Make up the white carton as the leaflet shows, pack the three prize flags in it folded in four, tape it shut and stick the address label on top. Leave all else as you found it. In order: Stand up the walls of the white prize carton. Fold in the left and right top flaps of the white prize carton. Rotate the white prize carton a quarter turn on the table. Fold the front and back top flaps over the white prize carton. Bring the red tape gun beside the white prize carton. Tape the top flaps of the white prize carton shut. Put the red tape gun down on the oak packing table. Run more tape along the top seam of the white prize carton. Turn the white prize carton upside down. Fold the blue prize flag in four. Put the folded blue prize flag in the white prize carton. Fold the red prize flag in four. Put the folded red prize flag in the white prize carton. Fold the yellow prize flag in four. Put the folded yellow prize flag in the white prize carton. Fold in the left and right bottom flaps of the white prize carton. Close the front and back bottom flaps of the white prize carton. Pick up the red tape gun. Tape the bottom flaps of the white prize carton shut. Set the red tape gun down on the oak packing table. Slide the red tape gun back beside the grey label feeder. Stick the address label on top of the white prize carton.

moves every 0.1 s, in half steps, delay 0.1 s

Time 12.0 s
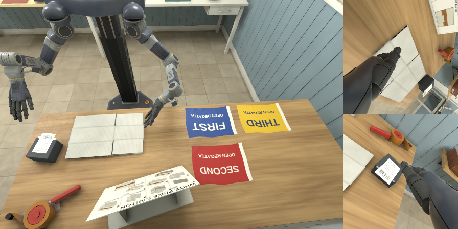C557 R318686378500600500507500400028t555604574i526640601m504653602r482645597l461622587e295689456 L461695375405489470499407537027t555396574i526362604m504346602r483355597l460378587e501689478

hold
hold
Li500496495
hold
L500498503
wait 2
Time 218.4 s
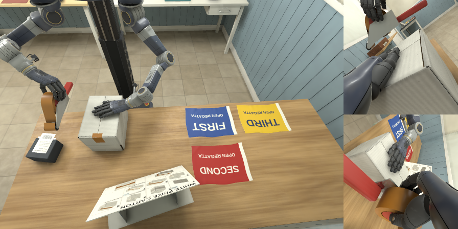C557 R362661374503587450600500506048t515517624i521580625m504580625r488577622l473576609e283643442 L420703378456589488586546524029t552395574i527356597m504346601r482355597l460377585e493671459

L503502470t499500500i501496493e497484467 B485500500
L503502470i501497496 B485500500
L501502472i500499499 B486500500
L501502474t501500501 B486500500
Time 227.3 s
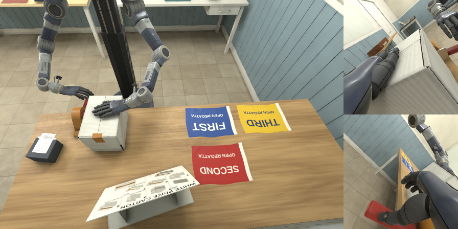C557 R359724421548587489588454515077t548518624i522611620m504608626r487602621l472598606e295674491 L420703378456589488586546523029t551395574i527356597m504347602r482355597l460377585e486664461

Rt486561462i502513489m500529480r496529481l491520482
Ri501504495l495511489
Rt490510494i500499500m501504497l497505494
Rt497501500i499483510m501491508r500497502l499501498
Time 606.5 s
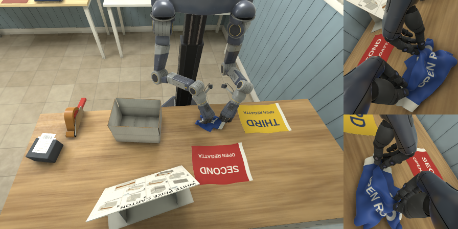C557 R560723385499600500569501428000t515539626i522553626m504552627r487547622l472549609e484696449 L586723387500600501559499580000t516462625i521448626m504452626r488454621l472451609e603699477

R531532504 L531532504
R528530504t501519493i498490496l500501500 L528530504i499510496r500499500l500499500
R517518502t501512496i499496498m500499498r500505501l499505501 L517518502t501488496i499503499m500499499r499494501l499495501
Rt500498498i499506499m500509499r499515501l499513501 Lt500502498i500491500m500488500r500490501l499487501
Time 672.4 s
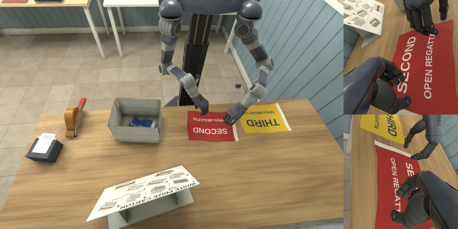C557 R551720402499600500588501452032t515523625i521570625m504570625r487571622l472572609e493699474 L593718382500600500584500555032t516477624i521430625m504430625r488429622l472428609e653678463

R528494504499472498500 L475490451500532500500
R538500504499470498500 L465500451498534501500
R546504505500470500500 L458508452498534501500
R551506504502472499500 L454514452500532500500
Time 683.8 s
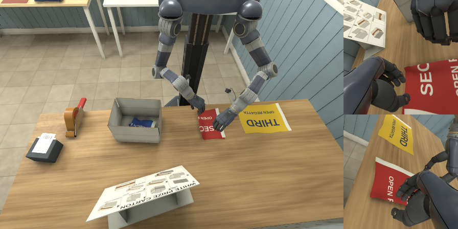C557 R542712397501600500596499472023t515528625i521566625m504566626r487566622l473568610e483697460 L576712371500600499581501559023t515472625i521434625m504434625r487434622l472432609e649671444

R489488483500520500500 L525490523502470499500
R491490482498520501500 L521494521502470499500
R492492483498520501500 L519496521500470500500
R495492484500520500500 L517496522500470500500e502514529
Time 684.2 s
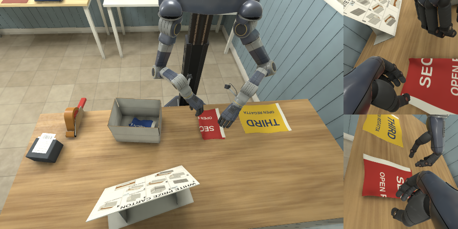C557 R540710393500600500591500460023t515528625i521566625m504566626r487566622l473568610e482696459 L581711375500600499567500575023t515472625i521434625m504434625r487434622l472432609e650674450

R495492484500520500500 L517494522500470500500
R492492483500520500500 L516494521500470500500
R492492483500520500500 L516496521502470499500
R494492482500520500500 L515496523502470499500
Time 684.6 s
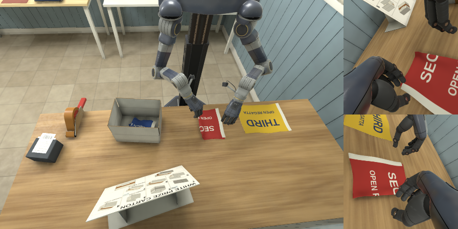C557 R539709389500600501584500446023t515528625i521566625m504566626r487566622l473568610e482696458 L585710380500600499547501588023t515472625i521434625m504434625r487434622l472432609e650679457

R494492482498522501500 L515496523500470500500
R493492485498522501500 L517494522500470500500
R493492485499518498500 L516494521500470500500
R496494491499512498500 L510496513499482498500
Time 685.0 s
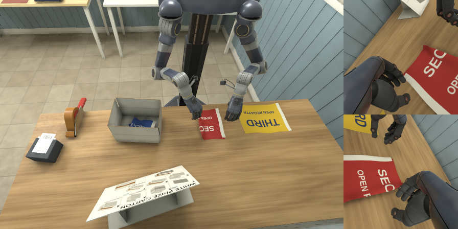C557 R538707385500600500574500433023t515528625i521566625m504566626r487566622l473568610e482696457 L589709384499600499525501597023t515472625i521434625m504434625r487434622l472432609e647683464

L504498505
L500500503502500499500
hold
L497500502500498500500t500503500i500497500m500497500r500497500l500497500
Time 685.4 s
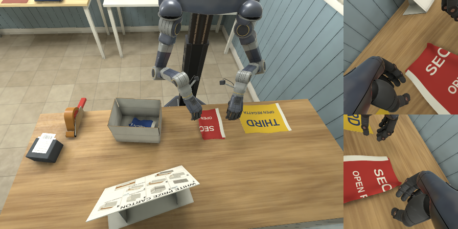C557 R537707384500600500571500430023t515528625i521566625m504566626r487566622l473568610e483696457 L590709385500600500520500598023t515472625i521434625m504434625r487434622l472432609e645685466

L488512504500494500500t500509500i500490500m500491500r500491500l500490500
L476528508500488500500t500503500i500498500m500497500r500498500l500497500e478514501
L470534510500484500500t500508500i500492500m500492500r500492499l501492500e472518503
L467534510500482500500t500502500i500498500m500498500r500498499l501498500e468520504
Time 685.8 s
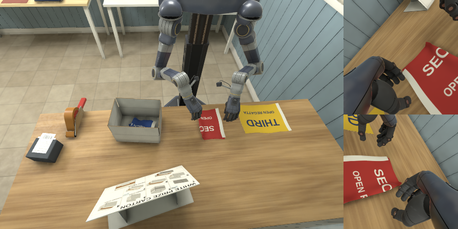C557 R537707384500600500572500430023t515528625i521566625m504566626r487566622l473568610e483696457 L587713386500600500513500599034t515478625i521429625m504429625r487429622l472426609e643687466

L472536509500484500500t500510500i500490500m500490500r500489500l501492500
L478538507499490498500t500511500i500489500m500489500r500489500l500490500
L484540505499494498500
L489542506500498500500
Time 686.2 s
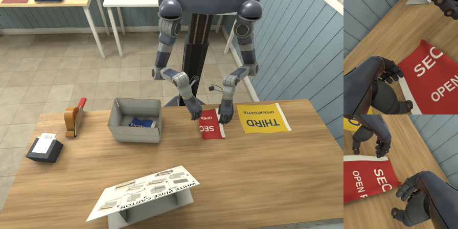C557 R537707384500600500572500430023t515528625i521566625m504566626r487566622l473568610e483696457 L581722388501600500503500600057t515489625i521417626m504417626r487416622l473414610e636691468

L495528504
hold
hold
hold
L500512503
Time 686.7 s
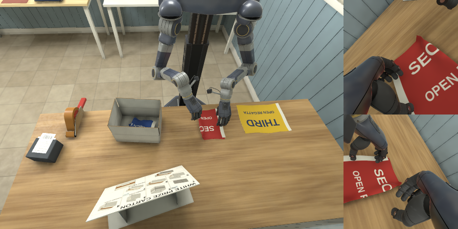C557 R537707384500600500572500430023t515528625i521566625m504566626r487566622l473568610e483696457 L580727388500600500503500600062t515491625i521415625m504414625r487414621l473412609e635692470

L500524503
L501528502
L501526502
L498516501
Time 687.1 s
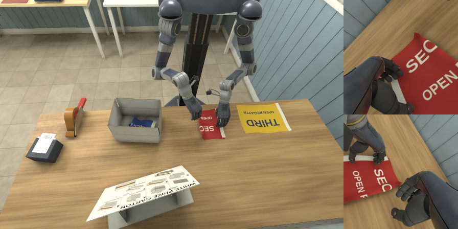C557 R537707384500600500572500430023t515528625i521566625m504566626r487566622l473568610e483696457 L580731388500600500503500600062t515491625i521415625m504414625r487414621l473412609e634692471

hold
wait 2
L501502502
hold
hold
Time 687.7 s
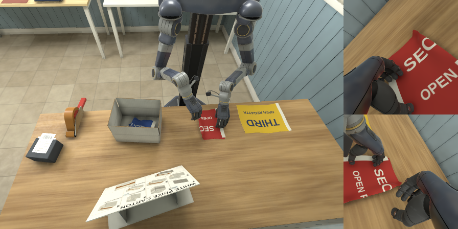C557 R537707384500600500572500430023t515528625i521566625m504566626r487566622l473568610e483696457 L580733388500600500503500600062t515492625i521415625m504415625r487414621l473412609e634692472

Lt500498499i500502500m500502500r500503500l500501500
Lt500495500i500505500m500505500r500505500l500504500
Lr500505500
L500500503t500495500i500505500m500505500r500505500l500503500
Li500505500m500505500r500505500l500503500
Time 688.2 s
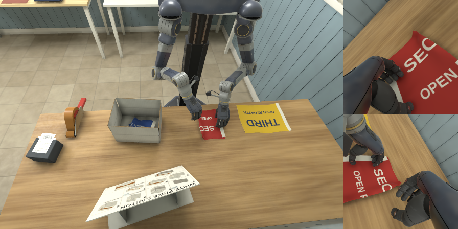C557 R537707384500600500572500430023t515528625i521566625m504566626r487566622l473568610e483696457 L580733388500600500503500600055t515489624i521418625m504419625r487419621l473416610e634692472

L500502503t500496500i500505500m500505500r500505500l500503500
Lt500496500i500505500m500505500r500505500l500503500
Lt500495500i500505500m500505500r500505500l500503500
L501502502i500505500m500505500r500505500l500503500
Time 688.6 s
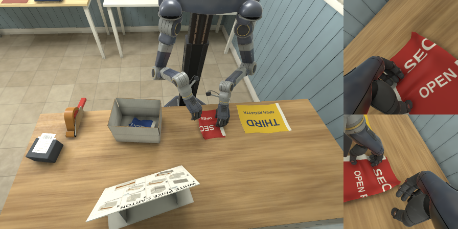C557 R537707384500600500572500430023t515528625i521566625m504566626r487566622l473568610e483696457 L580733388500600500503500600046t515485624i521423625m504425625r487425621l473420610e634692472

Lt500495500i500505500m500505500r500505500l500503500
Lt500495500i500505500m500505500r500505500l500503500
Lt500495500i500505500m500505500r500505500l500503500
Lt500495500i500506500m500505500r500505500l500503500
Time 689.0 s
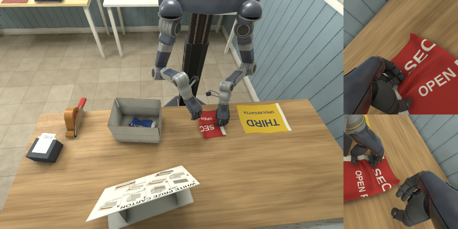C557 R537707384500600500572500430023t515528625i521566625m504566626r487566622l473568610e483696457 L580733388500600500503500600036t515481624i521428626m504431625r487432621l473424610e634692472

Lt500495500i500506500m500505500r500505500l500503500
Lt500495500i500506500m500505500r500505500l500504500
Lt501494500i500506500m500505500r500505500l500504500
Lt501494500i500507500m500505500r500505500l500504500
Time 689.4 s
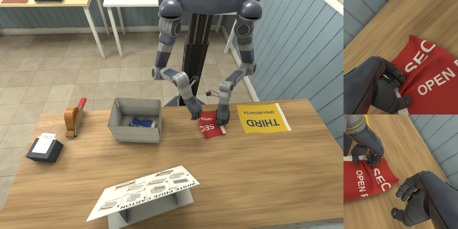C557 R537707384500600500572500430023t515528625i521566625m504566626r487566622l473568610e483696457 L580733388500600500503500600026t514477625i521434626m504437625r487438621l472428610e634692472

L500502503t500494500i500507500m500505500r500505500l500505500
L500502503500500500500t500494499i500507499m500505500r500505500l500505500
Lt500494500i500508499m500505500r500505500l500506500
Lt500494500i500507499m500505500r500505500l500506500
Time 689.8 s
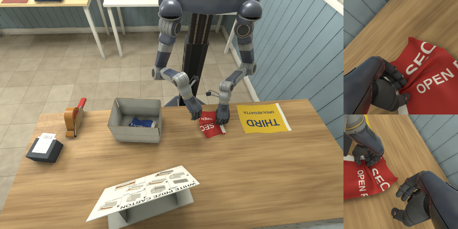C557 R537707384500600500572500430023t515528625i521566625m504566626r487566622l473568610e483696457 L580733388500600499503501600013t515470624i521442626m504443625r487444622l472434610e634692472

Lt500495500i500506500m500505500r500505500l500506500
Lt500493500i500506500m500505500r500506500l500506500
L501502502t500492500i500507499m500506500l500506500
Lt500497499i500507498m500506499l500506500
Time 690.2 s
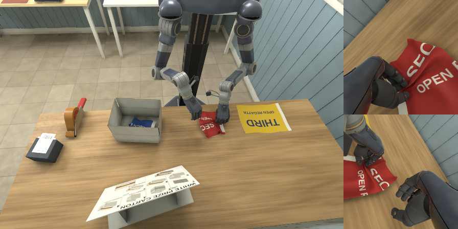C557 R537707384500600500572500430023t515528625i521566625m504566626r487566622l473568610e483696457 L580732388500600499503501600005t515467626i522447626m504448627r487451622l472443610e634692472

Lt500489497i499507498m500504498l501508499
L501504502t501482495i499509497m500506497
L501502502t501478493i498510496m500506497
Ll500501500
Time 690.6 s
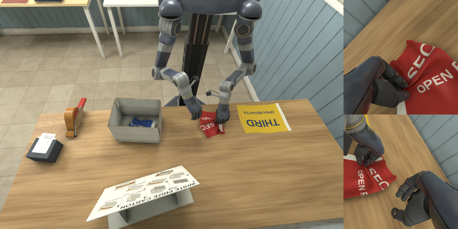C557 R537707384500600500572500430023t515528625i521566625m504566626r487566622l473568610e483696457 L580732388500600500503500600002t515466626i522449626m504449626r487452622l473451609e634692472

hold
L501502502
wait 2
R514510502500502500500t500494500i500506501m500506500r500506500l500506500 L501502502500510500500
R528522504500504500500t500491500i500509501m500510500r500510500l500509500 L501500502500522500500
R535526506500506500500i500508500m500508499 L504500502500526500500
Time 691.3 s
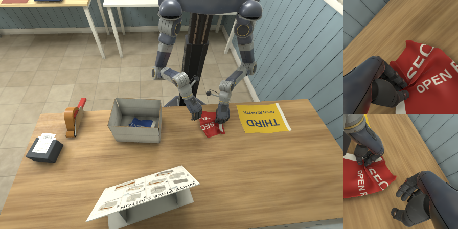C557 R538708384501600500571500430025t515527625i521567625m504567626r487567622l473570610e483696457 L580732388500600499506501600001t515465625i520449626m503449626r487452622l472451609e635692472

R535524506500506500500 L504500502500526500500
R532524506500506500500 L501498502500526500500
R529526505500506500500 L501498502500526500500
R528528507500506500500 L501498502500526500500
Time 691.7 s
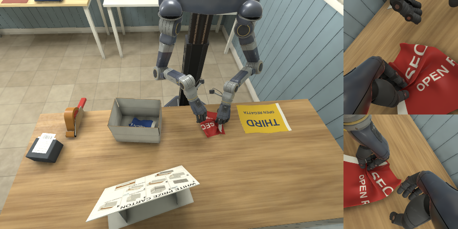C557 R546713385500600501568500427041t515519625i521575625m504575625r487576622l472577610e486697458 L580732388500600500525500597001t515465625i520449626m503449626r487452622l472451609e643687469

R526530505 L498496501500526500500
R525532503498504501500 L498496501500526500500
R524534505498506501500 L501496502500526500500r500501500
R521532504499506498500e502502503 L501498502500526500500
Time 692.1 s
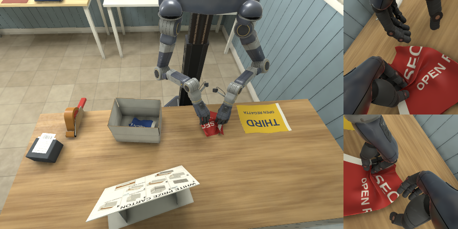C557 R553721386500600501565501424041t515519625i521575625m504575625r487576622l472577610e488697460 L580732388500600500547500588001t516465625i520449626m503450626r487452622l472451609e651680464

R520530503 L500498503500524500500
R511518502 L498498501500516500500
hold
hold
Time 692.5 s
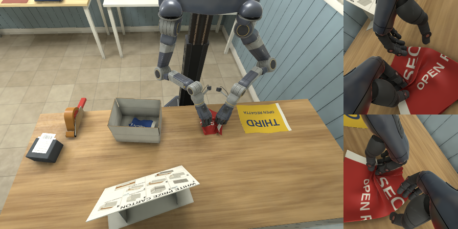C557 R556727386500600500563500422041t515519625i521575625m504575625r487576622l472577610e488698460 L580732388500600500559500581001t516465625i520449626m503450626r487453622l472451609e654676461

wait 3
L500500503
hold
hold
R500512503500502500500
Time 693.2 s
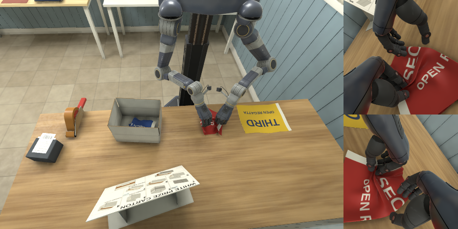C557 R556727386500600500563500422041t515519625i521575625m504575625r487576622l472577610e488698460 L580732388500600500559500581001t516465625i520449626m503450626r487453622l472451609e654676461

R500526503
R500530503
R498526501
R498516501
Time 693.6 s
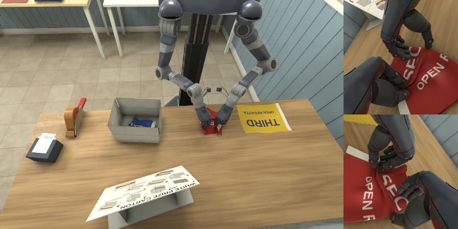C557 R556732386500600501562500422041t515519625i521575625m504575625r487576622l472577610e489698462 L580732388500600500559500581001t516465625i520449626m503450626r487453622l472451609e654676461

hold
hold
Rm500501501
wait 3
Rt500506500i500496501m500495501r500494500l500496500
R498500501i500496500m500495500
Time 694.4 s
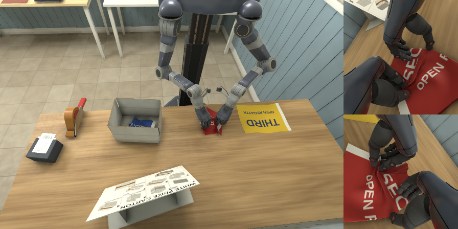C557 R556733386500600500562500422041t515519625i521575625m504574625r487576622l472577610e489698463 L580732388500600500559500581001t516465625i520449626m503450626r487453622l472451609e654676461

Rt500506500i500495500m500495500r500494500
Rt500505500i500494500m500494500r500494500l500496500
Rt500505500r500494500l500496500
Rt500505500i500494500m500495500r500494500l500495500
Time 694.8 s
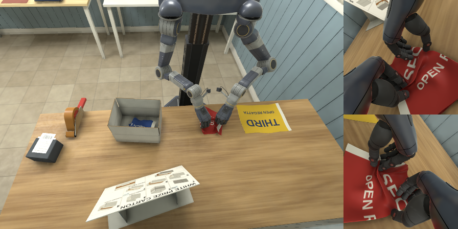C557 R556733386500600500562500422027t515527625i521569626m504567625r487567622l472571610e489698463 L580732388500600500559500581001t516465625i520449626m503450626r487453622l472451609e654676461

Rt500505500i500494500m500494500r500494500l500495500
Rt499505500i500494500m500495500r500494500l500494500 L498500501
Rt499505500i500494500m500495500r500494500l500494500
R498502504t500505500i500493500m500494500r500494500l500494500
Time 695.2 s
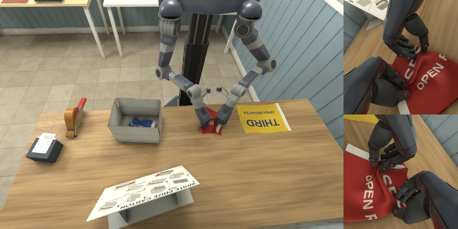C557 R556733386500600500562500422014t515532625i521562626m504561626r487559622l472565610e489698463 L580732388500600500559500581001t516465625i520449626m503450626r487453622l472451609e654676461

Rt500506500i500493500m500495500r500494500l500494500
Rt500506499i500492499m500494499r500494499l500494500
Rt500506500i500492499m500494500r500494499l500494500
Rt500506500i500492499m500495500r500494500l501494500
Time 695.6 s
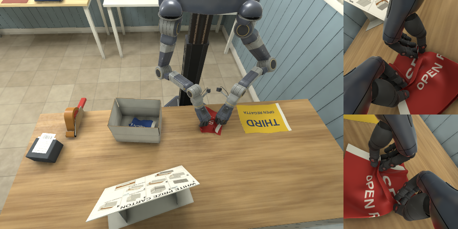C557 R556733386500600500562500422002t515538625i521555626m504554625r487552622l472557610e489698463 L580732388500600500559500581001t516465625i520449626m503450626r487453622l472451609e654676461

Rt500507500m500495500l501494499
Rt500507498i499495498m500498499l500495499
R498502501t501513496i499492497m500495498
Rt501519493i499489496m501494497
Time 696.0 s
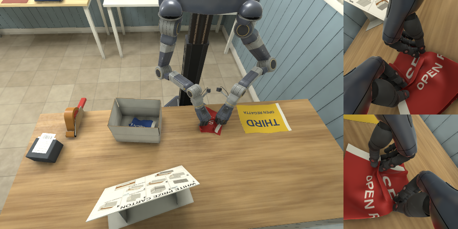C557 R556733386500600500562500422000t515537626i521552626m504552626r487547622l472550609e489698463 L580732388500600500559500581001t516465625i520448626m503450626r487453622l472451609e654676461

Rt502522492i499489496m501493497
hold
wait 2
R498488504500496500500 L501486502
R498474504500494500500 L501474502
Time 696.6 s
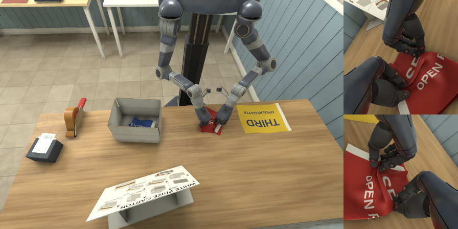C557 R556732386500600500563500422000t515537626i522551626m504552626r487547622l472549609e489698463 L580731388500600500559500581001t516465625i520448626m503450626r487453622l472451609e654676461

R497466500500494500500 L500470503
R497466502500494500500 L500470503
R497466502500494500500 L500470503
R498466501500494500500 L501470502
